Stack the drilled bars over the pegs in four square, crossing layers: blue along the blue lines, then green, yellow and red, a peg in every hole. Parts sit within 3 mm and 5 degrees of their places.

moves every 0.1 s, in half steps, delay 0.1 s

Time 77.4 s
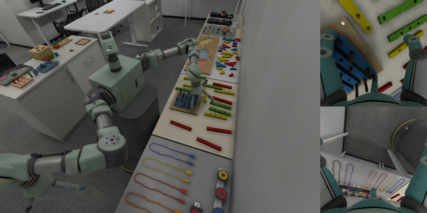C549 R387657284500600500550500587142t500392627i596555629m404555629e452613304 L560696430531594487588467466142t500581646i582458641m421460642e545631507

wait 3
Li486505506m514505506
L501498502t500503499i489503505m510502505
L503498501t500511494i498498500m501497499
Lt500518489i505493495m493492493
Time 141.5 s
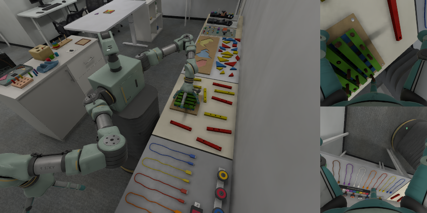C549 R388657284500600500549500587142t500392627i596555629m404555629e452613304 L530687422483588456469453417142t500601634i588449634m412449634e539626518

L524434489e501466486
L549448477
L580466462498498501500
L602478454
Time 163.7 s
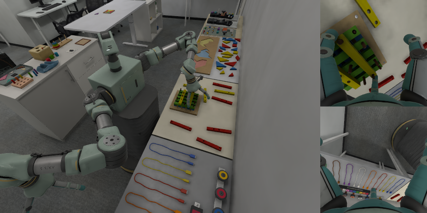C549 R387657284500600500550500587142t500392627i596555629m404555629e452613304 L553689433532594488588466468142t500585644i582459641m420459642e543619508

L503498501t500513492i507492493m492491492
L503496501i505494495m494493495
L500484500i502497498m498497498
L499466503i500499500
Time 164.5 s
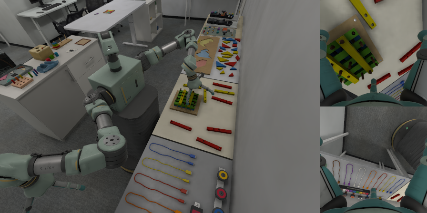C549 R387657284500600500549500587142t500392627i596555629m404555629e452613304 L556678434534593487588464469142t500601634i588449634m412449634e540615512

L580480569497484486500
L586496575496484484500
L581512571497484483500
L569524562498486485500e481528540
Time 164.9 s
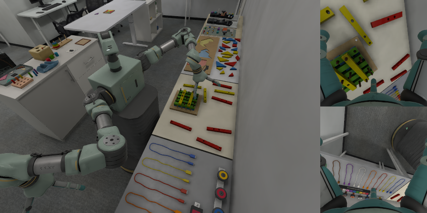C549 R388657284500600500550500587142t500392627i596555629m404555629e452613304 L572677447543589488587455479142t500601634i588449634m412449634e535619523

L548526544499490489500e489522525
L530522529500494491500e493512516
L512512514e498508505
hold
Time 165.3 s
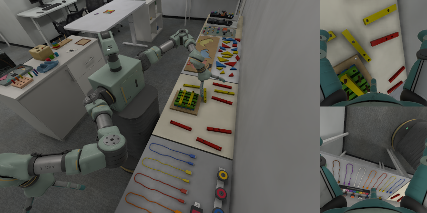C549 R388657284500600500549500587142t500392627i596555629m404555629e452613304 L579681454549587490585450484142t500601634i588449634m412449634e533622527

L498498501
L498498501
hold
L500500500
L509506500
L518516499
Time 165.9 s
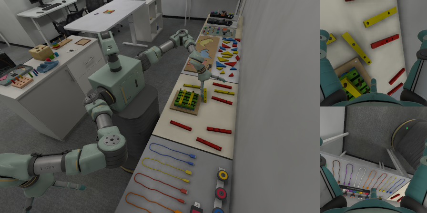C549 R388657284500600500549500587142t500392627i596555629m404555629e452613304 L579682454549587490585450483142t500601634i588449634m412449634e533623527

L527538499
L530558497
L522566499500498500500
L512560500
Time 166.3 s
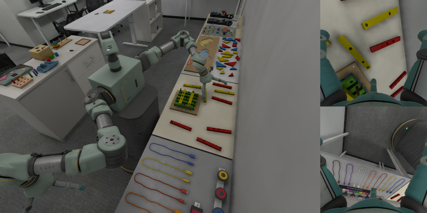C549 R388657284500600500550500587142t500392627i596555629m404555629e452613304 L585690453549587491585450484142t500601634i588449634m412449634e535626525

L501544502
L498528501
L497512499
L497504499
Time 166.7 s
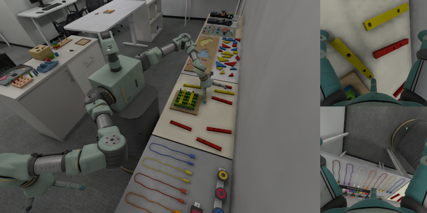C549 R388657284500600500549500587142t500392627i596555629m404555629e452613304 L586698453549587491585450484142t500601634i588449634m412449634e536629524

hold
hold
hold
Lt500490507i493504505m507504506
L497496502t500487510i490506508m510506509
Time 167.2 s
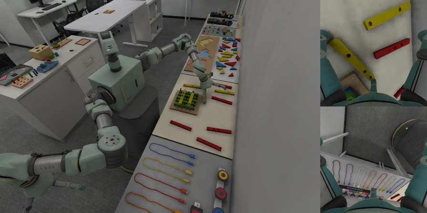C549 R388657284500600500550500587142t500392627i596555629m404555629e452613304 L585699453549587491585450484142t500601634i588450634m412449634e536629524

Lt500487508m509505507
L495498503t500489507i492504506m509505507
Lt500490504i501499499m501500500
L495498503
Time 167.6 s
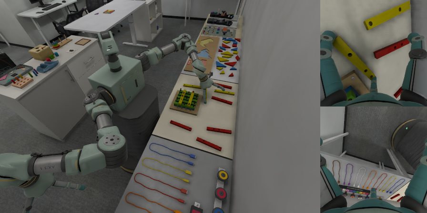C549 R387657284500600500550500587142t500392627i596555629m404555629e452613304 L585698453549587491585450484142t500583646i582455640m418455641e536629524

Lt500504497i493502503m509503504
Lt500503498i487506507m513506507
Lt500499500i483508508m517509508
Li484507508m517508508
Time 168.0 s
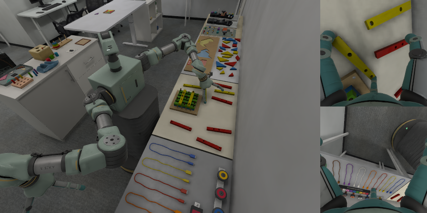C549 R388657284500600500550500587142t500392627i596555629m404555629e452613304 L585698453549587491585450484142t500584644i582456640m420457642e536629524

Lm517506507
Lt500498501
Li484504507
L498488501
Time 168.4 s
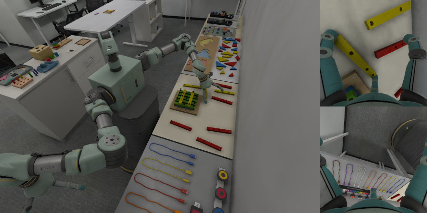C549 R388657284500600500549500587142t500392627i596555629m404555629e452613304 L585698453549587491585450484142t500580646i582458641m421460643e536629524

L498476501
L497450499
L496428497e496468500
L488408491500502500500e495456498
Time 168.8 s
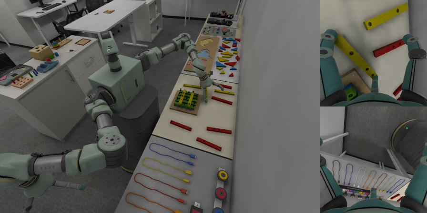C549 R388657284500600500549500587142t500392627i596555629m404555629e452613304 L585693453549587491585450484142t500579647i582459641m421460643e535627525

L478402481501506502500
L459416464501510502500
L446438448499512503500
L431466435499514503500
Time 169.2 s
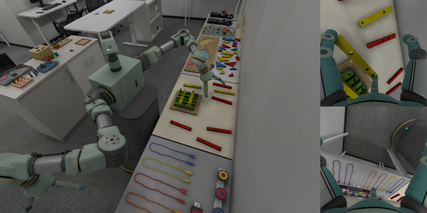C549 R387657284500600500550500587142t500392627i596555629m404555629e452613304 L580677449548587489585450481142t500579647i582459641m421460643e535619523

L423486429502516503500
L424500430502516503500e526478444
L433508439502514503500e524480441
L448508453499512503500e517488453
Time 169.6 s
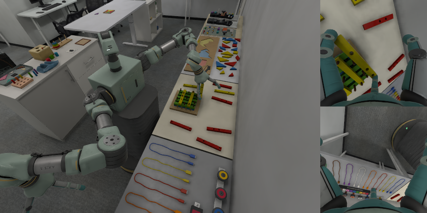C549 R388657284500600500550500587142t500392627i596555629m404555629e452613304 L565675434545588485583452471142t500579647i582459641m421460643e539615513

L463508468
L480504484498504501500
L490502494
L496498500500502500500
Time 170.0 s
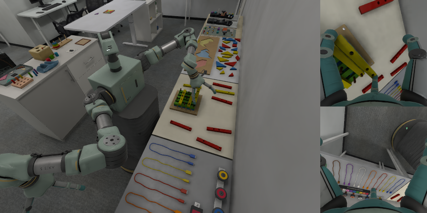C549 R388657284500600500549500587142t500392627i596555629m404555629e452613304 L560677430544588483582453468142t500579647i582459641m421460643e541614509

hold
hold
L499498503
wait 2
L499508503499498503500
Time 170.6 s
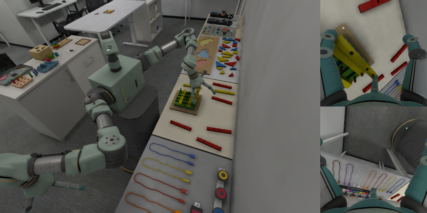C549 R388657284500600500550500587142t500392627i596555629m404555629e452613304 L560677430544588483582453468142t500579647i582459641m421460643e541614509

L497518504
L497524504
L497522502
L498526501
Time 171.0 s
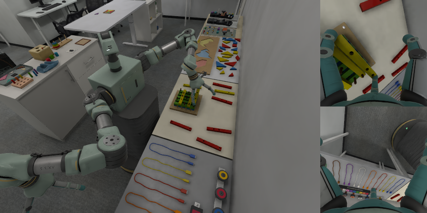C549 R388657284500600500550500587142t500392627i596555629m404555629e452613304 L560680430543589483583454469142t500579647i582459641m421460643e542616509

L498530501
L498532501
L498528501
L498518501
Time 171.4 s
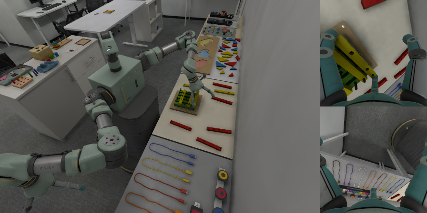C549 R388657284500600500550500587142t500392627i596555629m404555629e452613304 L560686430543589483583454468142t500579647i582459641m421460643e543619508

hold
hold
hold
L499498503
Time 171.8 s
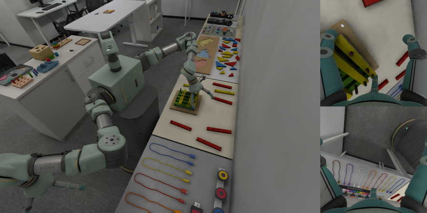C549 R387657284500600500549500587142t500392627i596555629m404555629e452613304 L560688430543589483583454468142t500579647i582459641m421460643e543620508

hold
Lt500501499i486505506m514505505
Lt500508496i492501503m507500502
L501498502t500516491i502495497m496494496
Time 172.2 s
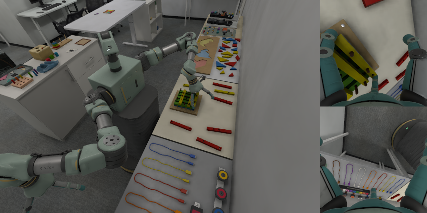C549 R387657284500600500550500587142t500392627i596555629m404555629e452613304 L560688430543589483583454468142t500582645i582460641m421461643e543620508

L503498501t500519489i506492493m491491492
Li507492493m491491492
L502498499i505493495m494492494
L500494500i501496498m499496497
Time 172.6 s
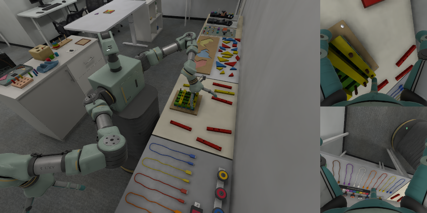C549 R388657284500600500549500587142t500392627i596555629m404555629e452613304 L561688430543589483583454469142t500600635i588451634m412451635e543620508

L500480500m501498499
L499464503500498500500i499500500m501500500
L500450504500496500500
L500446512500492500500e490468503
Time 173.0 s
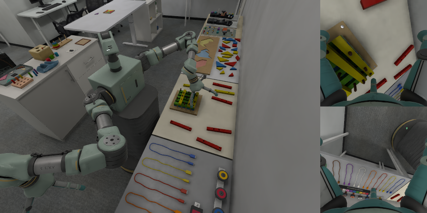C549 R388657284500600500549500587142t500392627i596555629m404555629e452613304 L561682430543589484583454470142t500601634i587449634m413450634e542618508

L503454521500482500500
L504468535501472502500
L504480544501464502500
L503486551499460503500
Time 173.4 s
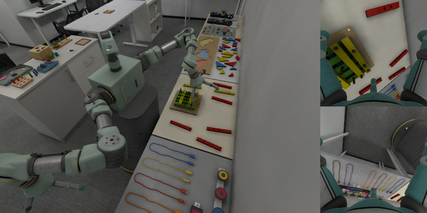C549 R387657284500600500550500587142t500392627i596555629m404555629e452613304 L562676436545589492588455485142t500601634i587450634m413450634e540613510

L503490554499458503500
L503494554500456504500
L503496554502456503500
L500498553502456503500
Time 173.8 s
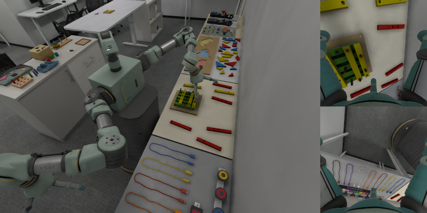C549 R387657284500600500550500587142t500392627i596555629m404555629e452613304 L562675446543590504590457510142t500601634i587450634m413450634e539613514

L500498553501458502500
L498498554499458503500
L498498554499458503500
L495500553499456503500
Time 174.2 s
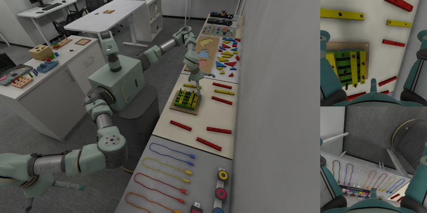C549 R388657284500600500549500587142t500392627i596555629m404555629e452613304 L562675455539591513585458531142t500601634i587450634m413450634e537614517

L493500552499456503500e490498515
L493500552499456503500
L492500551499458503500
L492502551499458503500
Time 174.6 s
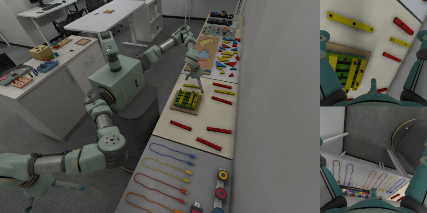C549 R387657284500600500550500587142t500392627i596555629m404555629e452613304 L561676465533592523574460554142t500601634i587450634m413450634e535614521

L490504552499458503500
L490504552498456501500
L489506550498456501500
L488508548498456501500
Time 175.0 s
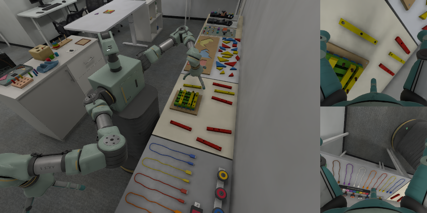C549 R388657284500600500549500587142t500392627i596555629m404555629e452613304 L559677474524592530557462573142t500601634i587450634m413450634e532617526

L488512548499458503500
L487516546498460501500
L487518542498462501500
L488520536498466501500
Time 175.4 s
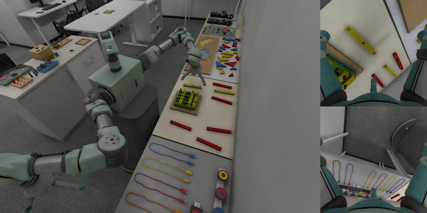C549 R388657284500600500550500587142t500392627i596555629m404555629e452613304 L557680482515593534537463585142t500601634i587450634m413450634e530620531

L491518525498474501500
L494514517498484501500
hold
L497500504500498500500
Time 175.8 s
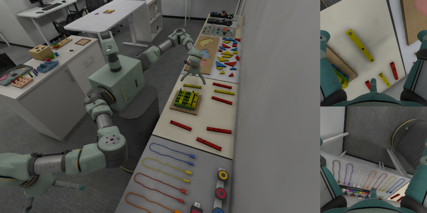C549 R388657284500600500550500587142t500392627i596555629m404555629e452613304 L556683486510593534526464590142t500601634i587450634m413450634e528623533

hold
hold
L501506511
L503518521
L504540532
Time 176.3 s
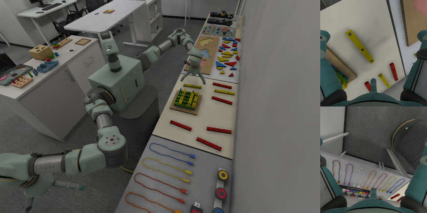C549 R388657284500600500549500587142t500392627i596555629m404555629e452613304 L556685488510593535526464590142t500601634i587450634m413450634e528624534

L506558536
L504566528
L502562515
L500544504
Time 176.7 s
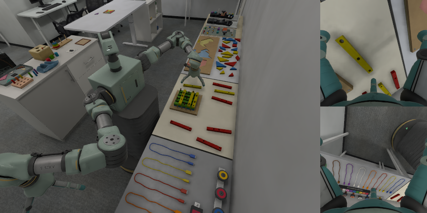C549 R388657284500600500550500587142t500392627i596555629m404555629e452613304 L557696493510593535526464590142t500601634i587450634m413450634e526630537

L498528501
L497512499
L497504499
hold
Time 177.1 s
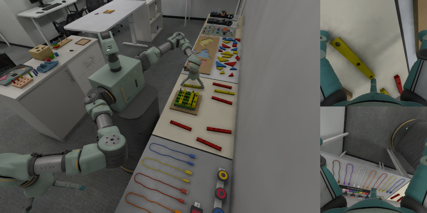C549 R388657284500600500549500587142t500392627i596555629m404555629e452613304 L557700493510593535526464590142t500601634i587450634m413450634e526631537

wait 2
Lt500491507i493505507m507505507
Lt500488509i489506509m510506509
L499498498t500488509i489506509m511506509
L498498497t500488507i497502502m503502502
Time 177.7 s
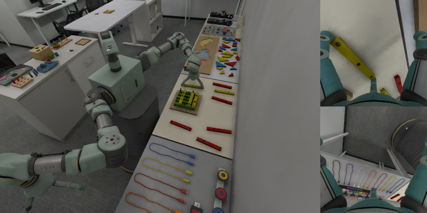C549 R388657284500600500550500587142t500392627i596555629m404555629e452613304 L557700492510593534526464590142t500590643i582454640m418454640e526631537

L498498497t500489504i500499499m501500499
Lt500501498i492503504m508503504
L497498499t500502498i487506506m513506506
Lt500499500i483509508m517508508
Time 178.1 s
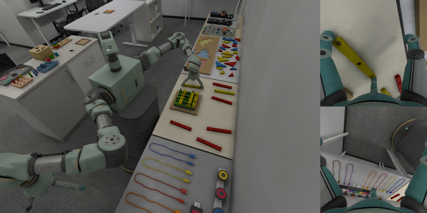C549 R388657284500600500550500587142t500392627i596555629m404555629e452613304 L557700492510593534526464590142t500584645i582454640m419455640e527631536

Lm517507508
hold
Lt500498501i484504507m517505507
hold
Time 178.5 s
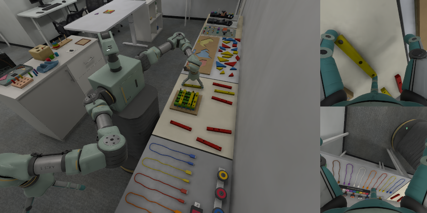C549 R388657284500600500550500587142t500392627i596555629m404555629e452613304 L557700492510593534526464590142t500580646i581459641m420459642e527631536

hold
L498488501
L498472501
L499442498502502499500e499472498
L499412494500506500500
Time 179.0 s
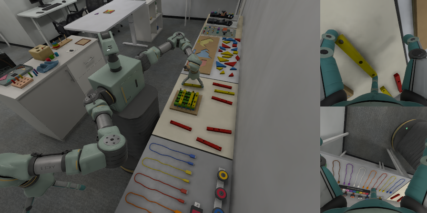C549 R388657284500600500549500587142t500392627i596555629m404555629e452613304 L557696492510593534526464590142t500580646i581459642m420460642e526629536

L497400483500516500500
L495408471500528500500
L495428462502538499500
L494450457500544500500
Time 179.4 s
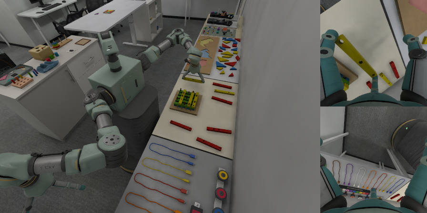C549 R387657284500600500550500587142t500392627i596555629m404555629e452613304 L557679487516593532539464585142t500580646i581459642m420460642e526622535

L494468453500546500500
L493480451500546500500
L493488451500546500500
L491494452500546500500
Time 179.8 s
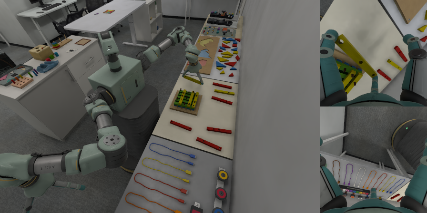C549 R388657284500600500550500587142t500392627i596555629m404555629e452613304 L556675478524593527562464569142t500580646i581459642m420460642e529618531

L490496450500546500500
L489498449500544500500
L488498447498544501500
L488498447498546501500e514486476
